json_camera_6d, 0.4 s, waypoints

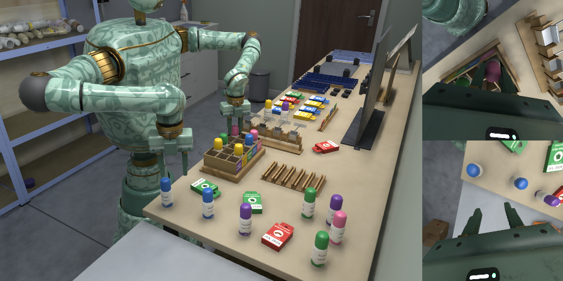R -102 84 920, 2 87 49, 100 -5 5, 51. L 95 -40 1342, 1 88 47, 97 -12 20, 31. Base. Camera 697, -2 -88 -48
{"right": {"position": [-0.102, 0.084, 0.920], "rotation": [-0.070, -0.484, 0.873, 0.997, -0.051, 0.052], "gripper": 0.051}, "left": {"position": [0.095, -0.040, 1.342], "rotation": [-0.229, -0.459, 0.858, 0.973, -0.121, 0.195], "gripper": 0.031}, "base": [0.000, 0.000, 0.000]}

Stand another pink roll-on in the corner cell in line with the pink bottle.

{"right": {"position": [-0.102, 0.084, 0.920], "rotation": [-0.070, -0.484, 0.872, 0.997, -0.051, 0.052], "gripper": 0.051}, "left": {"position": [0.095, -0.040, 1.341], "rotation": [-0.229, -0.452, 0.862, 0.973, -0.117, 0.197], "gripper": 0.050}, "base": [0.000, 0.000, 0.000]}
